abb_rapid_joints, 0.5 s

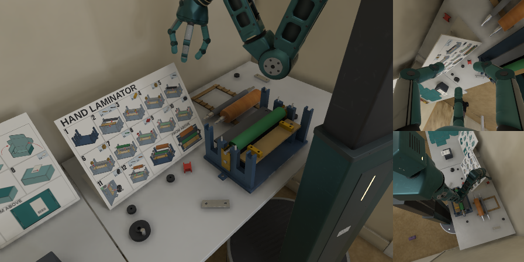R joints -34 10 139 11 -100 -163, 343 256 326, -6 33 -94, -86 -50 -12, 67, tips 0 -41 152, 36 21 153, -37 21 153. Torso joints 803. Base. Camera -393 529 695, 70 -27 -66, -42 -91 -7
MoveAbsJ [-34.0,10.2,138.9,11.1,-99.8,-163.4], vmax, fine, tool0;
g_MoveTo 67.0;
Set_thumb [0.0,-41.0,152.4];
Set_index [36.4,21.0,152.9];
Set_middle [-36.6,21.1,153.0];
Set_torso [803.2];
Set_base [0.0,0.0,0.0];

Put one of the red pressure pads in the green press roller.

MoveAbsJ [-34.0,9.9,138.7,11.0,-99.5,-163.5], vmax, fine, tool0;
Set_thumb [0.0,-41.0,151.9];
Set_index [36.9,20.9,152.7];
Set_middle [-37.1,21.0,152.8];
Set_torso [752.7];
